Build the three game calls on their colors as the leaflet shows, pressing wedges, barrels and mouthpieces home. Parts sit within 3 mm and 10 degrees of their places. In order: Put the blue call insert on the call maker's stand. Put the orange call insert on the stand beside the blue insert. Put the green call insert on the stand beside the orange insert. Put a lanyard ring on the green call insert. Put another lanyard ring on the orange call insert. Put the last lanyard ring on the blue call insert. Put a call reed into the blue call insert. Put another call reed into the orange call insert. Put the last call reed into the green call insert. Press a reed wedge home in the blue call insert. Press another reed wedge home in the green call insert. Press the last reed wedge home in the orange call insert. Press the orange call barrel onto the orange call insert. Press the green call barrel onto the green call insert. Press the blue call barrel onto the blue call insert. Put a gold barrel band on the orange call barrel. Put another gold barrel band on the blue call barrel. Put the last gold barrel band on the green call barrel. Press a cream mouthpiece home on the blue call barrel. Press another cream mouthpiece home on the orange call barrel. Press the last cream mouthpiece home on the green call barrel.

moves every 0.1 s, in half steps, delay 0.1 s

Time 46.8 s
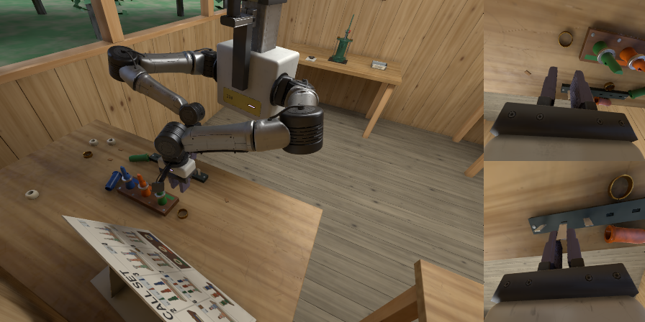C542 R457650416493596472410506543012e394580470 L463637367500600500410500544024e543574362

R390472457486502489500 L504506525498500500500
R388476456486500489500 L509514552494500501500
R389478459485500491500 L516524582491500505500
R387476458485502491500 L519530605489500506500
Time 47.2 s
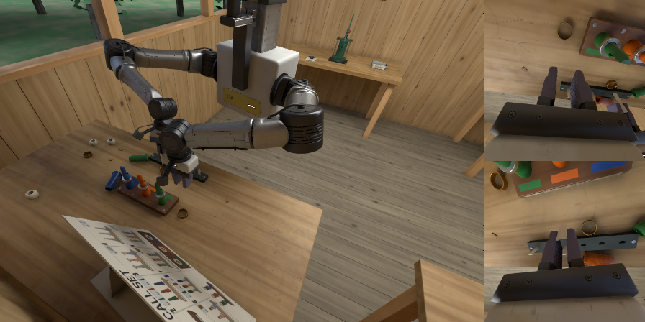C542 R436645408499593463411516543012e386580483 L465639375499600497410500544024e543574362

R391478459485502491500 L521532615489500506500e472486511
R400482458487500492500 L522532619489500504500e459482515
R428496459491500494500 L523534616489500504500
R458510462494500497500 L520536607489500504500
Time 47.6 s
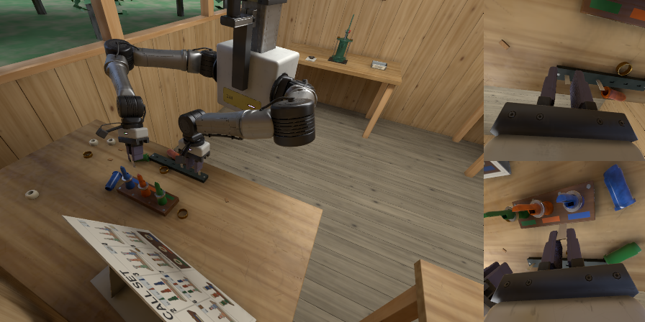C542 R414641399505589454413526542012e381584494 L469646400495599488410500544024e538571364

R484512477 L514540573493500505500
L508542536
L504528513
L499510504500500500500
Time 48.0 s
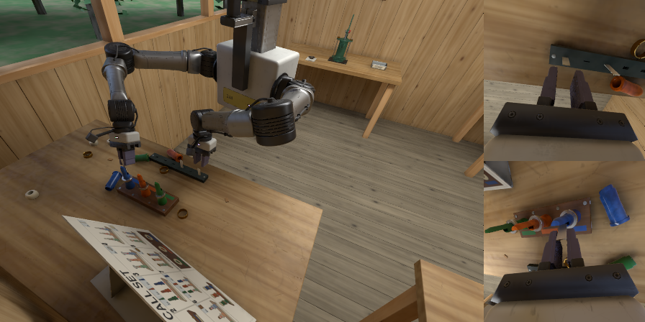C542 R410643395505588453413527541012e382586493 L472655413492598484410500544024e527574367

R500500500 L498500500
hold
hold
R498506498
R496510497
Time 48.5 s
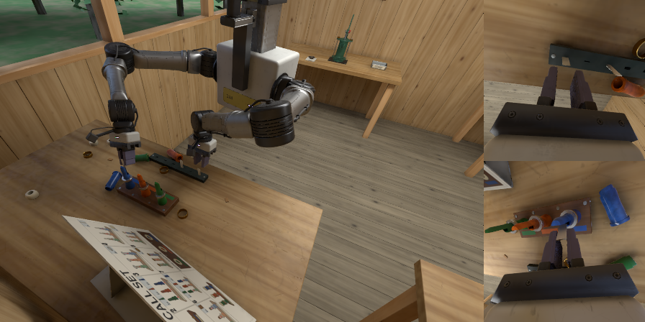C542 R410643395505588453413527541012e382586492 L472655413492598483410500544024e526575367

R494508499
R494504499501500504500
R501502496512500526500e519468463
R508504489522500548500 L500504500
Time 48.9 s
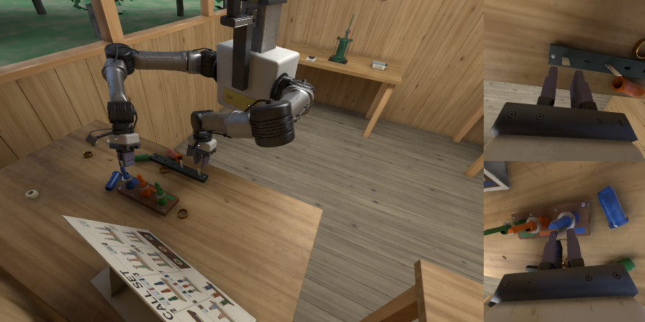C542 R409644395504588453413526541012e382587492 L472655413492598484410500544024e526574367

R508508489518502538500 L500520498498500502500
R503514494510502514500 L498538500496500501500
R500518502510500500497 L497540504
R500514502515500493508 L498532502498500500486e483516505
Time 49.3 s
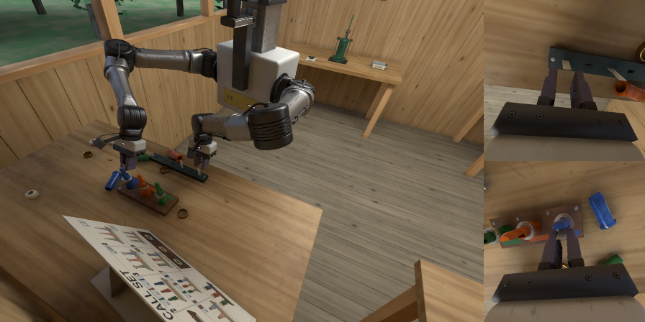C542 R411646393483592464410500543012e387581482 L471659413491598482410500544024e525577367

L500518498
hold
hold
R502504500
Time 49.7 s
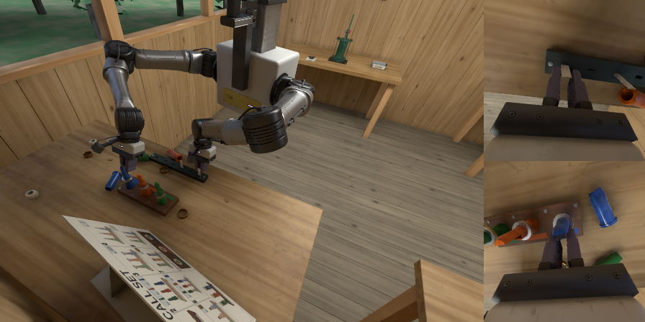C542 R411648393486594470410500543015e388581480 L471664413491598481410500544012e523580368

hold
R501498504 L500496500
R510492524 L498480498
R517486545500504498504 L493464495500500502500
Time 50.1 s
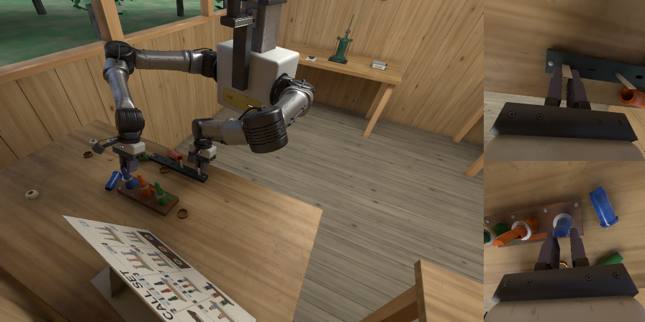C542 R411648393486594470410500543020e388581480 L471663413491598481410500544012e523579368

R505482566504524490500 L472460485499500508500
R485480577505548481500 L448460471498498512500
R462480581508572475500 L422458456497498518500
R448480580511586471500e478490571 L406456445496498522500e497486506
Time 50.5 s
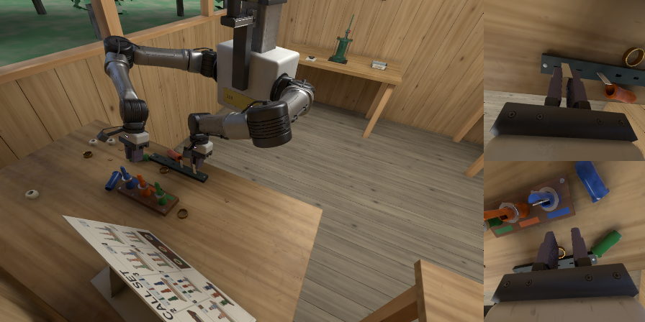C542 R412644406488596474419505558024e384579490 L466656410487597480410496543012e525575368

R444482578511592473500e482490570 L399456440494498523500e491488507
R442482575512594478500e484494568 L397454440494498525500e486494508
R445484574516590480500e490496561 L400458442496498526500e485502507
R450484567515582484500 L410466444496498522500
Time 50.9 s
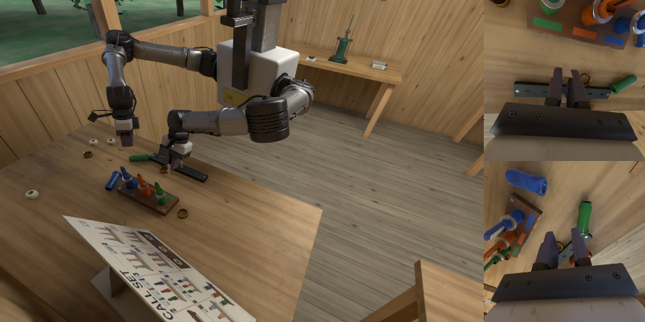C542 R400640423494599488474510596024e380578505 L444646397471593477411483542012e523573369

R463486552514564490500 L433484450497500516500
R474490536509544495500 L460502461498500510500
R489496516504522499500 L484510477
R497500506
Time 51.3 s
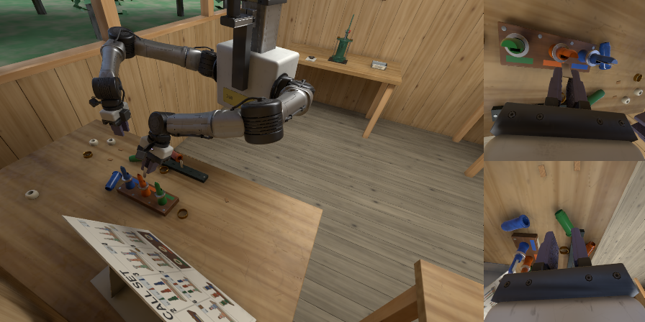C542 R391637435500600499526501597024e378577515 L429642386460588475413473542012e520576370

L500502500500500502500
hold
hold
L498506498
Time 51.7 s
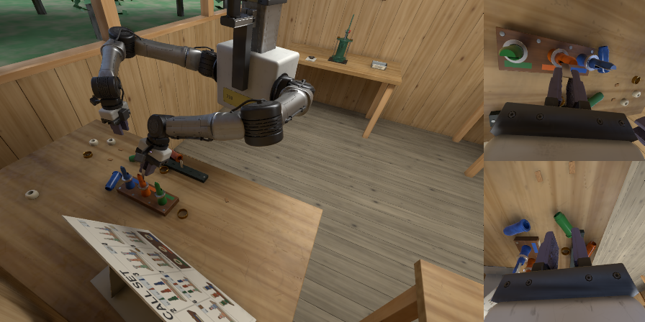C542 R391637435500600500526500597024e378577515 L429642386459588475414472542012e520576370

L499510496498500500500
L503508496
L503502496497500495500
L497502495486500473500
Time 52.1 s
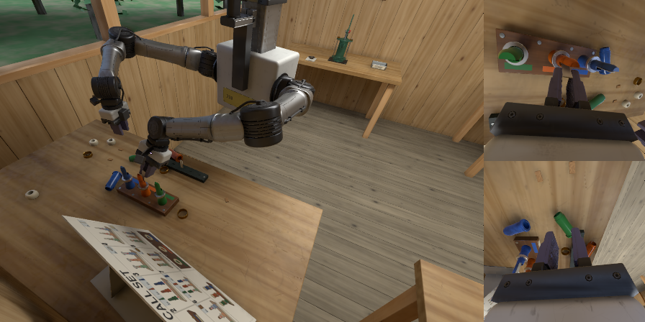C542 R391637435500600500526500597024e378577515 L429644385460588474413473542012e520577370

L486504500478500452500
L487510502482498462500
L494516501494500485500
L502516498507500493500
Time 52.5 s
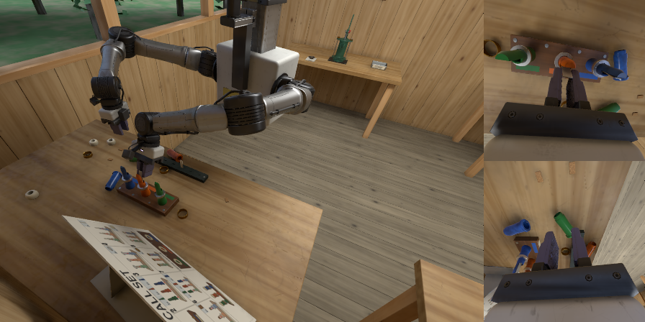C542 R391637435500600500526500597024e378577515 L427645385481591464410499544012e509574377

L500514500515500493509
hold
L500502500504500499500
hold
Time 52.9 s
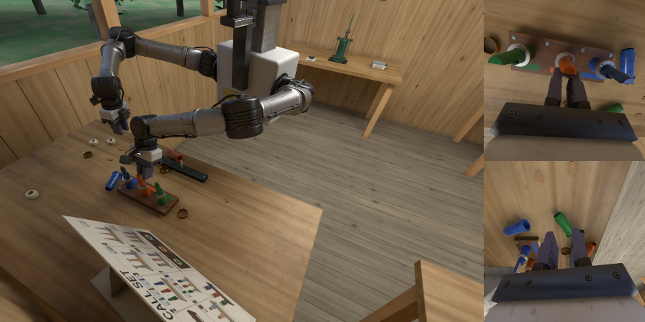C542 R391637435500600500526500597024e378577515 L427647385485594470410500544012e508577377

hold
hold
L501500504
L510494522
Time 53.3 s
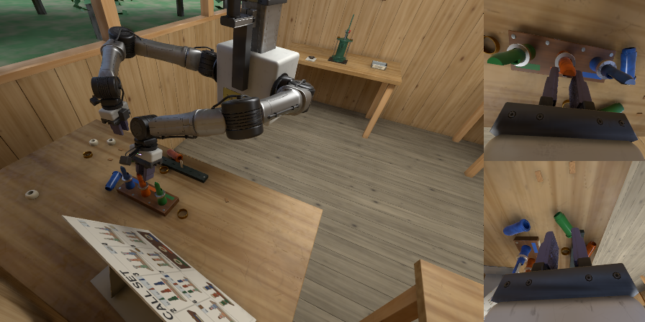C542 R391637435500600500526500597024e378577515 L427648385486594470410500544021e508578377

L523488544500500500503
L537488567
L549496581502500498500e505470505
L559508593505500497500
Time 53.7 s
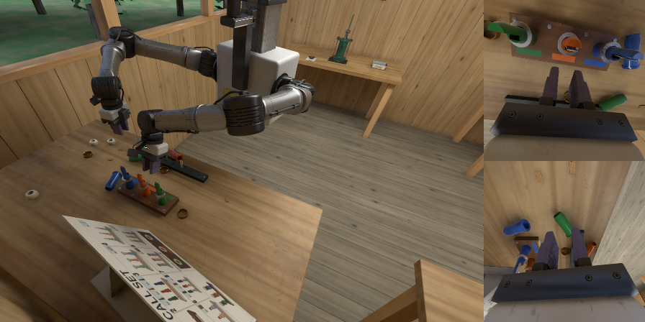C542 R391637435500600500526500597024e378577515 L432646394485594470410500544021e509574377

L566516599507500497500
L568520599507500497500
L562522590505500497500
L542532562505500497500
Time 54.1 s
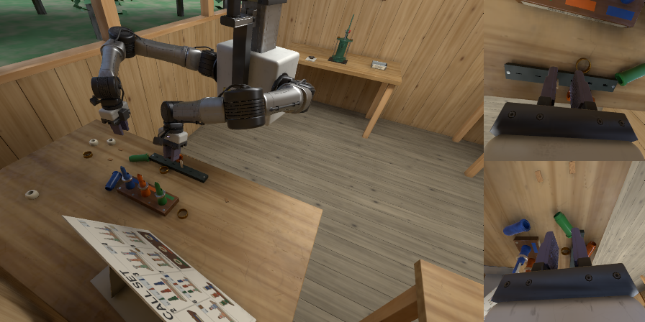C542 R391637435500600500526500597024e378577515 L447649417487596474410500544024e508571379

L521538532
L508528512
hold
hold
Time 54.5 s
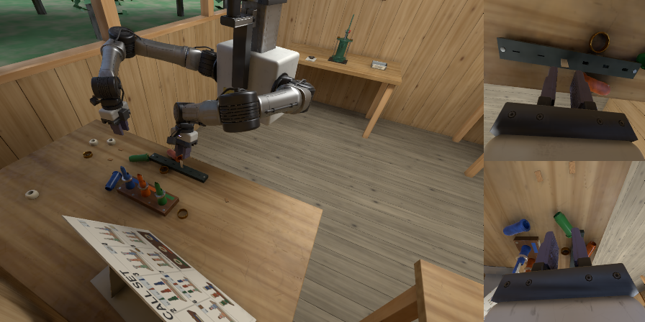C542 R391637435500600500526500597024e378577515 L452655423488596475410500544024e506575379

hold
hold
L500522500
L500542498
L502542500e489522502
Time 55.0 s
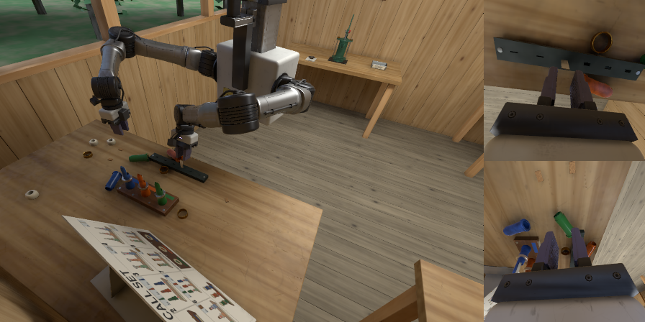C542 R391637435500600500526500597024e378577515 L452658423488596476410500544024e505576379

L500532500500500500486
L500518500
hold
hold
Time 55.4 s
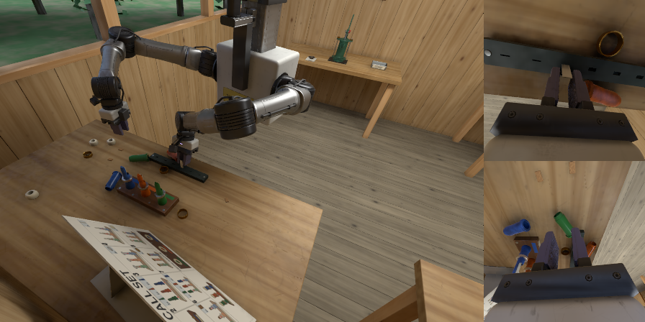C542 R391637435500600500526500597024e378577515 L452664423488596476410500544013e504580380

R498502502500500498500 L500496500
R488512508494502485500 L500482498
R477526516489506470500 L499466492
R463544528482510450500 L497458473501500506500
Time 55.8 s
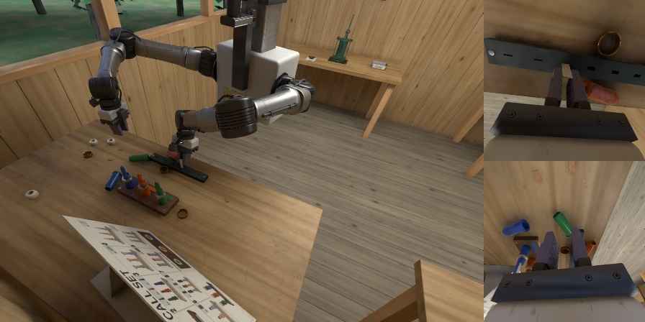C542 R389640437511599496528501596024e377581519 L452660422488596476410500544012e505578379

R453556535477510435500 L494458450500498510500
R451560536476510429500 L493458424499498516500
R454558533479510433500 L492456403499498520500
R470552521484508453500 L492454391498498522500
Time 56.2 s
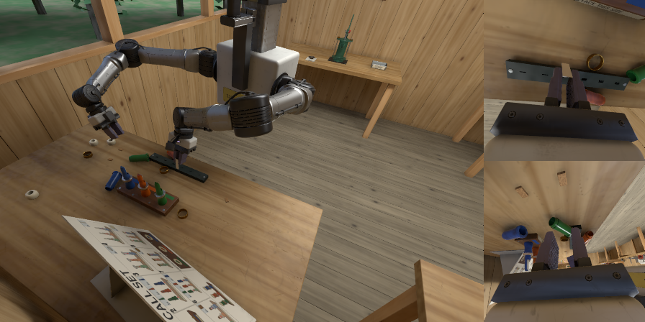C542 R379652445555581478536501593024e376596531 L450651407478594475410490543011e518573372

R486544510491504472500 L490454391498498524500e583484466
R495526503496502487500e501512496 L487456396498500522500
L488464405499500520500
R500500500 L487484425500498514500
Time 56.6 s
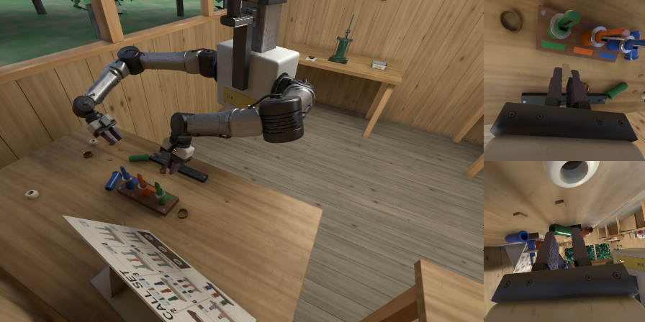C542 R377658446565571473538500592024e376601530 L448642387465590474412478542011e531571366

L486504449501498508500
L490508476
hold
L500500500
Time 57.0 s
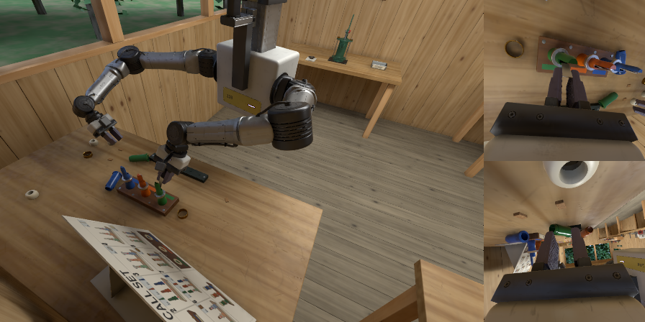C542 R377658446564572473538500592024e376601530 L446642378460588474413472541011e537573364

hold
hold
L500506498
L499510496
L501508494
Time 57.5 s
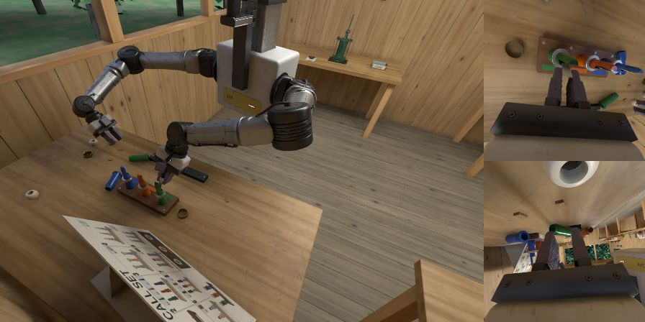C542 R377658446564572474538500592024e376601530 L446643378460588474413473542011e537573364

L503504494497500495500
L497504495486500473500
R500504500500498500500 L488504500478500452500
R497522504500490500500 L487508502482500462500
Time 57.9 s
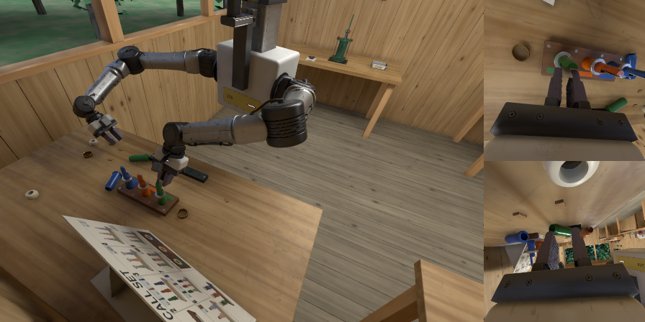C542 R377658446564572474538500593024e376601530 L446644376472591468411487543011e533573365

R501542506500482500500 L494514501494500485500
R505548505 L502518498507500493500
R502540502500496500476 L500514500515500493509
R498522502
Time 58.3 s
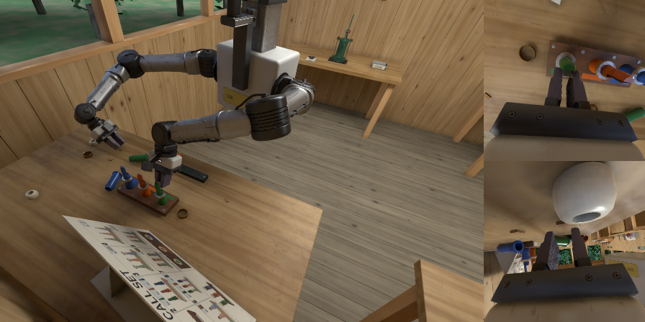C542 R377666447567572479530500595024e376604527 L445647377484593467410500543012e523572369

R498508500 L500502500504500499500
hold
hold
hold
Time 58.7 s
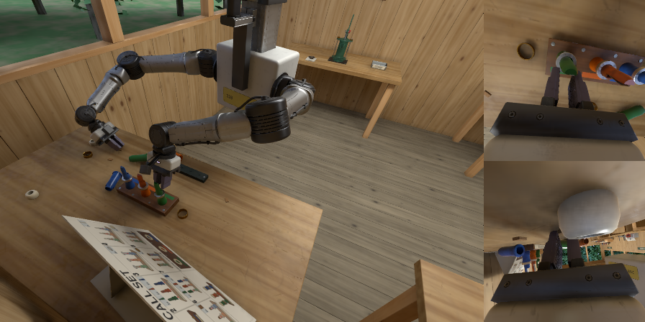C542 R377668447566572479530500595011e377605526 L444648377486595471410500543020e524573369

R502498500500498502500 L501500504
R508486491493496507500 L512492524
R518472477483492515500 L527486545504498501504e510476504
R532466453466482531500e499478508 L553492544523488506500
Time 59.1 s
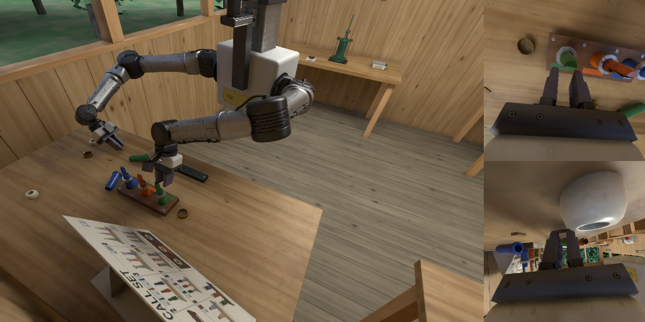C542 R378665445563574477526507596011e376604527 L447646382486595472410499543024e524571369

R548468431452474544500e499478506 L582504528547474510500
R562468413444466557500e499478496 L608516508569462510500
R567466408444462567500e498474477 L622524499586456509500
R567460406447460572500 L627522491593452502500
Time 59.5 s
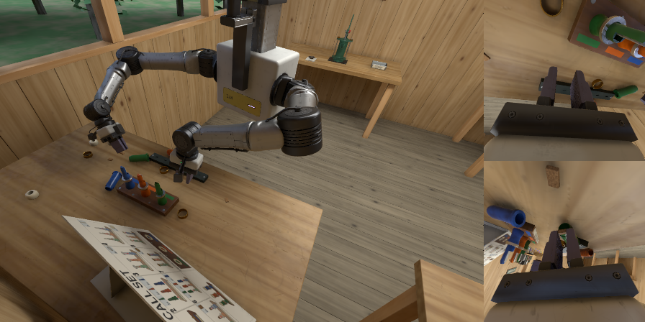C542 R390658428537583459491547588011e376598525 L468649385481597513403479514024e552580359

R567460408451460575500 L626520489592454494500
R562460411457462574500e503460436 L611518491583462490500
R557460416463464573500 L595518492573470486500
R552464420469468574500 L566524493557478487500
